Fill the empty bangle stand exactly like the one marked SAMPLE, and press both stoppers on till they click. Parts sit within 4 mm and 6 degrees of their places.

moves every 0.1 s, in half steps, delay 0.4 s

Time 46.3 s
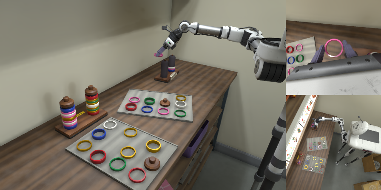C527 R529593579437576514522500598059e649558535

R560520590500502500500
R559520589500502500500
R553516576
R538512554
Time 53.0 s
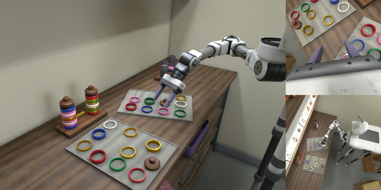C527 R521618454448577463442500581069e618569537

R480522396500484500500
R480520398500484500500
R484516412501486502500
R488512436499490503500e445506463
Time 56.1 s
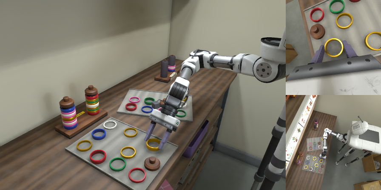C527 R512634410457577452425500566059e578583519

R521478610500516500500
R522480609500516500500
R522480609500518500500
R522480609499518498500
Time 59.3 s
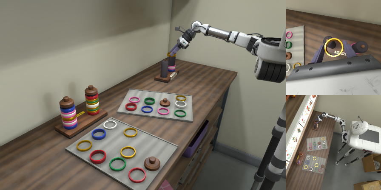C527 R551598598436577508514500599059e656566534

R506500528503504501500
R501500508500502500500
hold
hold
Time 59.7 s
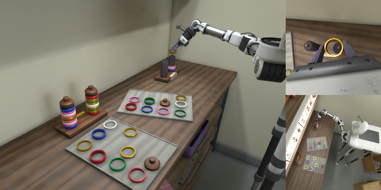C527 R555599615437577514523500597059e648566536

R500522500
R500544500
R500562500
R500566500
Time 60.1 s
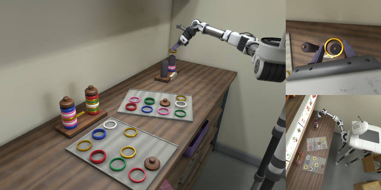C527 R555599617437577515524500597059e646566536

R499568498
R499566498
R500554500
R500536500
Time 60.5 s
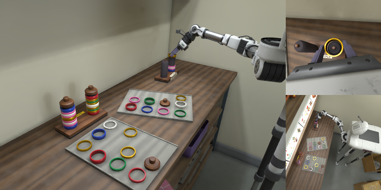C527 R555609617437577515524500597059e647570536

R500516500
hold
R500500500
hold
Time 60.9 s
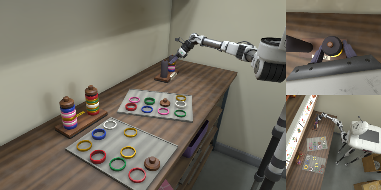C527 R555621617437576515524500597059e647577536

R500500500500500500510
hold
hold
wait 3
R500496500
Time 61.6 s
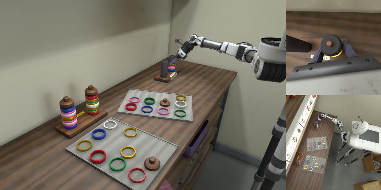C527 R555622617437577515524500597059e646578535

R500474500
R500446500
R500416500
R496400495
R482410469
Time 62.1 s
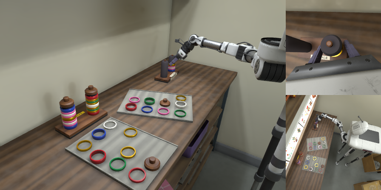C527 R555622617437577515524500597069e647577536

R465434441
R452464418
R445486407
R442498404500498500500
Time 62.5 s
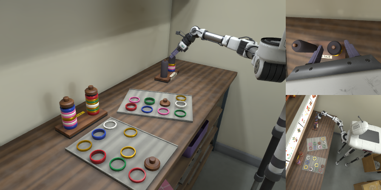C527 R554604616437576515524500597069e648567536

R444500404
R444500404
R444500404
R442502404498498501500
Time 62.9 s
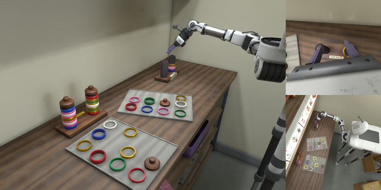C527 R544597598438577516524500597069e653563535

R442504404
R444512404500498500500
R445518406500498500500
R445524406
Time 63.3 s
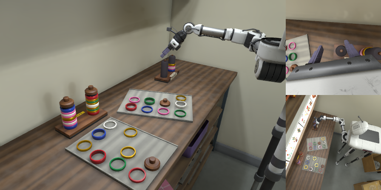C527 R533597580438577515523499597069e653559534

R445532407500498500500
R447538411
R449544412
R449550412
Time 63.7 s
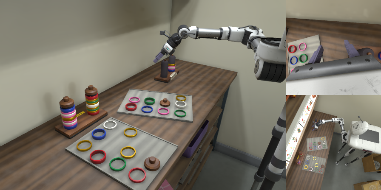C527 R520600556437577514522500598069e645554535

R449552412500498500500
R450552414
R451552416
R451550416500498500500
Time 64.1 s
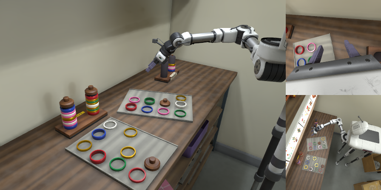C527 R508609537437576514521500598069e633555537

R455548421
R464536439e443524492
R476524460e463512493
R488512481
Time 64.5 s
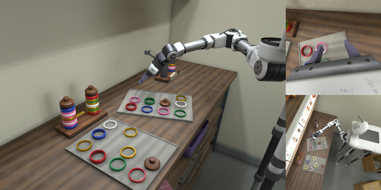C527 R499618521437577514521500598069e622560537

R497506493
hold
hold
R500516500
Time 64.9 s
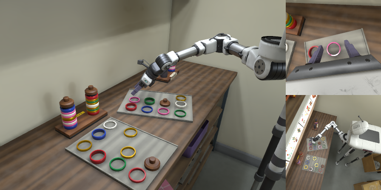C527 R491626508437576513520500598069e610565535

R500534500
R499542498
R500540500
R500532500
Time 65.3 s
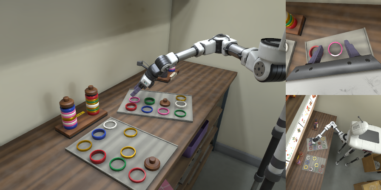C527 R490627507437576513520500598069e609566535

R500522500
R499512498
hold
hold
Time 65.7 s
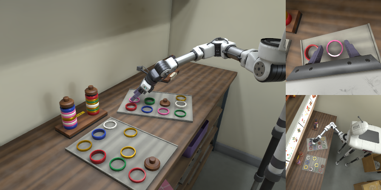C527 R490636507437577513520500598069e608573535

hold
R500498500500500500486
hold
R500500500
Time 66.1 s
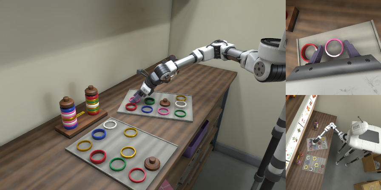C527 R490638506437577513520500598069e608574535

hold
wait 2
R500486500
R501460502500500500495
R508436516e517452506
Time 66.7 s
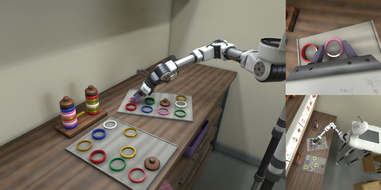C527 R490638506437577513520500598059e608574535

R524426540
R537428563
R545440579
R550450586
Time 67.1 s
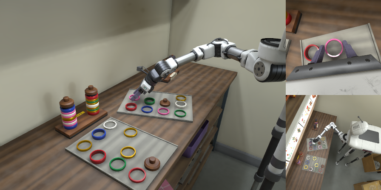C527 R491630508437576513520500598059e610568535

R551454588500502500500
R551456588
R551456590
R551456590
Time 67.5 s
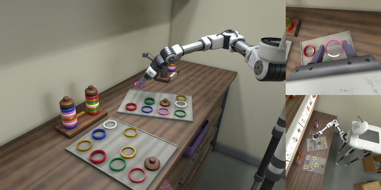C527 R500617523437576513520500598059e624559537

R553458589500502500500
R554462591
R553468593
R555474593
